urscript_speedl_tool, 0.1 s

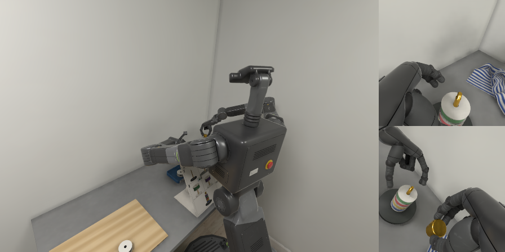R 164 608 1194, 0 100 0, -91 0 42, 23, tips 16 27 124, 25 65 125, 6 65 126, -11 43 56, -22 42 51. L 21 703 1156, 64 71 30, 37 6 -93, 78, tips 14 0 124, 24 -93 125, 6 -93 125, -10 -40 62, -22 -40 55. Base. Camera 828, 2 41 91, 100 -6 0

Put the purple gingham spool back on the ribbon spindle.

speedl(in_tool([0.000, 0.000, 0.000, 0.00, 0.00, 0.00]), a=5) # right
rq_move(232) # right
set_thumb([-0.010, -0.002, 0.001]) # right
set_index([0.000, 0.000, 0.000]) # right
set_middle([0.000, 0.000, 0.000]) # right
set_ring([0.000, 0.000, 0.000]) # right
set_little([0.000, 0.000, 0.000]) # right
speedl(in_tool([-0.043, 0.121, -0.074, -0.26, 0.05, 0.16]), a=5) # left
rq_move(40) # left
set_thumb([0.000, 0.000, 0.000]) # left
set_index([0.000, 0.009, 0.009]) # left
set_middle([0.000, 0.000, 0.000]) # left
set_ring([0.001, 0.000, 0.013]) # left
set_little([-0.002, 0.001, 0.012]) # left
set_base([0.000, 0.000, 0.00])
